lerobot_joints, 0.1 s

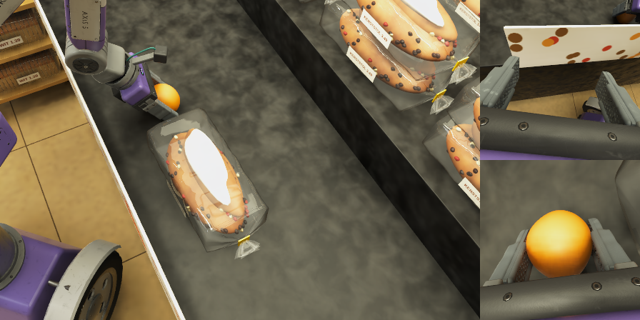R joints 27 39 -4 136 37 -44 164, 346 -387 27, 30 -43 -85, -81 -58 0, 67. L joints -3 21 -7 140 96 31 21, 384 37 202, 35 -71 -61, -88 -47 4, 94. Torso joints 172. Camera -199 -682 805, 50 12 -86, 29 -96 4
{"right_j1.pos": 27.3, "right_j2.pos": 39.2, "right_j3.pos": -4.2, "right_j4.pos": 136.3, "right_j5.pos": 36.7, "right_j6.pos": -43.9, "right_j7.pos": 163.5, "right_grip.pos": 71, "left_j1.pos": -2.9, "left_j2.pos": 21.5, "left_j3.pos": -7.1, "left_j4.pos": 140.4, "left_j5.pos": 95.7, "left_j6.pos": 31.3, "left_j7.pos": 21.3, "left_grip.pos": 100, "t1.pos": 171.6}

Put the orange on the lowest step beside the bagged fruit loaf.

{"right_j1.pos": 27.6, "right_j2.pos": 39.2, "right_j3.pos": -4.1, "right_j4.pos": 136.1, "right_j5.pos": 36.4, "right_j6.pos": -43.4, "right_j7.pos": 163.7, "right_grip.pos": 100, "left_j1.pos": -2.9, "left_j2.pos": 21.4, "left_j3.pos": -7.1, "left_j4.pos": 140.4, "left_j5.pos": 95.7, "left_j6.pos": 31.3, "left_j7.pos": 21.3, "left_grip.pos": 100, "t1.pos": 171.5}
